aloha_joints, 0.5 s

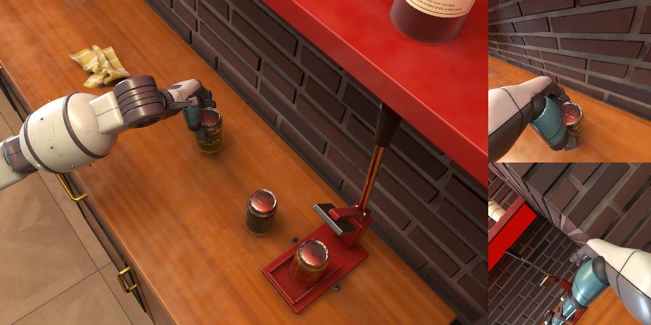R joints 44 31 9 143 34 -62 97, 655 -231 256, 62 78 -10, 79 -62 6, 119, tips 21 -14 152, 30 130 154, 6 130 155. L joints 90 40 -36 88 30 -86 81, 949 349 102, 33 -29 -90, -64 -77 0, 59, tips 21 -15 153, 30 -95 154, 6 -94 154. Torso joints 360. Camera 554 -223 954, 38 42 -82, 79 -61 6
[1.567, 0.695, -0.627, 1.538, 0.516, -1.500, 1.414, 0.49, 0.021, -0.015, 0.153, 0.030, -0.095, 0.154, 0.006, -0.094, 0.154, 0.770, 0.539, 0.164, 2.490, 0.587, -1.091, 1.694, 1.00, 0.021, -0.014, 0.152, 0.030, 0.130, 0.154, 0.006, 0.130, 0.155, 0.360]

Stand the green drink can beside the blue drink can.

[1.582, 0.637, -0.665, 1.628, 0.499, -1.582, 1.472, 0.37, 0.021, -0.024, 0.152, 0.030, -0.090, 0.154, 0.006, -0.089, 0.153, 0.770, 0.539, 0.165, 2.490, 0.588, -1.090, 1.693, 1.00, 0.021, -0.014, 0.152, 0.030, 0.130, 0.154, 0.006, 0.130, 0.155, 0.360]
